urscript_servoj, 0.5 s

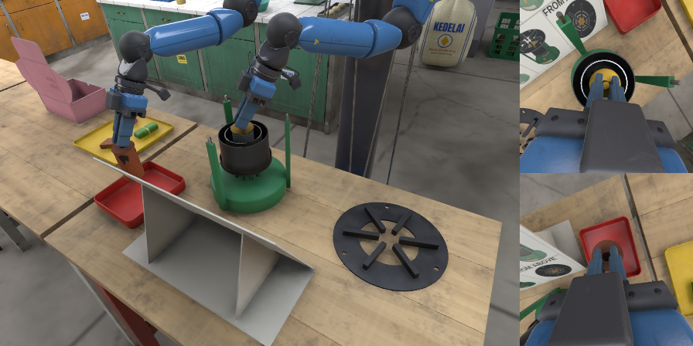R joints 14 27 67 2 -64 -4, 692 -365 196, 49 -10 -87, -19 -98 0, 14. L joints -34 14 91 7 -76 -12, 521 -115 223, 34 -37 -87, -73 -68 0, 14. Torso joints 845. Base. Camera 1068 314 639, -62 -44 -65, -53 85 -7
servoj([0.2491, 0.4744, 1.1690, 0.0291, -1.1190, -0.0645]) # right
rq_move(216) # right
servoj([-0.5981, 0.2523, 1.5907, 0.1149, -1.3347, -0.2166]) # left
rq_move(216) # left
set_torso([0.845])
set_base([0.000, 0.000, 0.0000])

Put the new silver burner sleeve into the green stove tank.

servoj([0.2492, 0.4733, 1.1721, 0.0292, -1.1204, -0.0646]) # right
rq_move(255) # right
servoj([-0.5984, 0.2502, 1.5928, 0.1144, -1.3350, -0.2162]) # left
rq_move(159) # left
set_base([0.000, 0.000, 0.0003])
